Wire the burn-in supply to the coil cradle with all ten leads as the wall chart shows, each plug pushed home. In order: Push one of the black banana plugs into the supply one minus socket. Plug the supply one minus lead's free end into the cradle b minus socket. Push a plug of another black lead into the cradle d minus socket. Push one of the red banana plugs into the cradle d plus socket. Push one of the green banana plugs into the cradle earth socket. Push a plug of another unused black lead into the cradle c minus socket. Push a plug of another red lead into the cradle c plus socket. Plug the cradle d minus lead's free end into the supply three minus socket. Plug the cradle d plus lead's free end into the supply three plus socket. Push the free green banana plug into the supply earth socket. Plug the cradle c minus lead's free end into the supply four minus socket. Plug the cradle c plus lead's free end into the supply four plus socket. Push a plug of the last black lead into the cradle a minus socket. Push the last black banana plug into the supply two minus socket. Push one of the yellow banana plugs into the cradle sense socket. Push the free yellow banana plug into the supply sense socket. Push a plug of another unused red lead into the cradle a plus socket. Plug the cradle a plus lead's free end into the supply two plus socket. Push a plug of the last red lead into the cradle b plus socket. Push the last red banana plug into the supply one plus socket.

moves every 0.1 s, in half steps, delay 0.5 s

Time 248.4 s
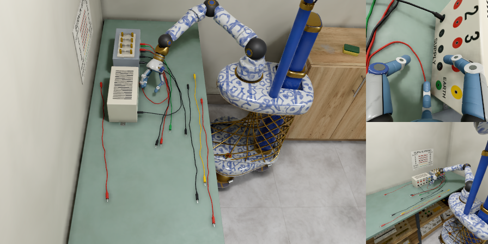C549 R482835592470572438405481524077t500454647i540523646m459523647e560770684

R536512502500498500500
R559508502499494498500
R574506502501494497500m494495501
R578506502501494497500m493494501e535488530
R581506503501494497500m491493501
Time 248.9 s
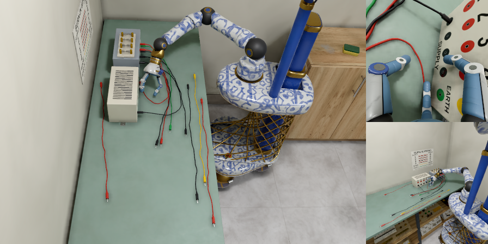C549 R481840590476571433403481515076t500454647i540523646m461523646e558781683

R567500502498494497500m490492501
R542488500m489491501
R521472499m490492500
R509456499m493495500
R503456501m499500500
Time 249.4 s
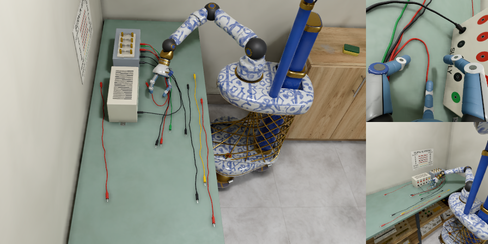C549 R495841591477571433403479511076t500454647i540523646m465528646e564777689

R500476500m504504500
Rm505504500
R500500500m504503500
hold
R507496491502496499500t500505496i496498497m505499498
